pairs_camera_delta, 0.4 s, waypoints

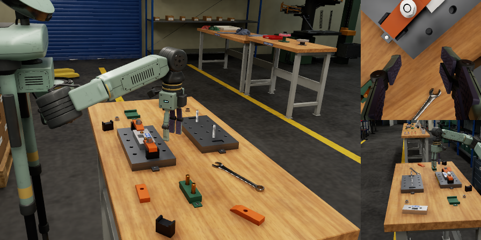R -32 41 1105, -3 93 36, 40 -32 86, 60. Base. Camera 540, 3 -94 -35

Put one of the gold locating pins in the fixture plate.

position x=+50 y=+63 z=-147 rotation rx=-1.2 ry=+15.3 rz=+5.6 | base forward=+0 left=+0 turn_left=+0.0
